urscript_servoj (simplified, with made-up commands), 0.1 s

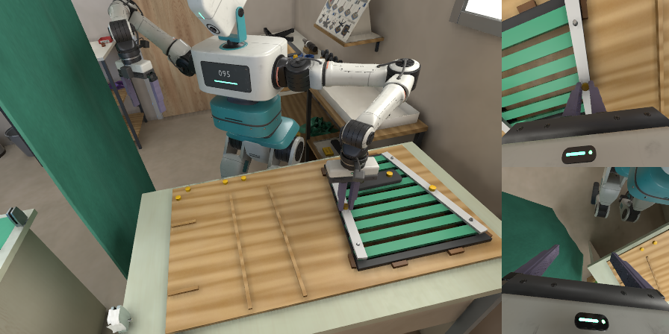R joints -11 130 39 124 -45 85 -130, 311 -249 266, 0 0 -100, 0 100 0, 128. L joints 74 101 -81 115 -90 83 44, 306 498 56, 0 0 -100, 50 -87 0, 18. Torso joints 262. Base. Camera 928 592 724, -64 -43 -64, -49 87 -10
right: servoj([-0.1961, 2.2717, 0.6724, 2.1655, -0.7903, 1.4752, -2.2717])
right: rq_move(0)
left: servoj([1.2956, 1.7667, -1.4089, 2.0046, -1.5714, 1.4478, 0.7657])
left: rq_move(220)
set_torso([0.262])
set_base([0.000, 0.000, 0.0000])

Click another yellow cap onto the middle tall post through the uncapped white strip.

right: servoj([-0.1955, 2.2698, 0.6709, 2.1676, -0.7919, 1.4742, -2.2713])
left: servoj([1.2961, 1.7681, -1.4070, 2.0088, -1.5705, 1.4504, 0.7685])
left: rq_move(190)
set_base([0.000, 0.000, 0.0001])
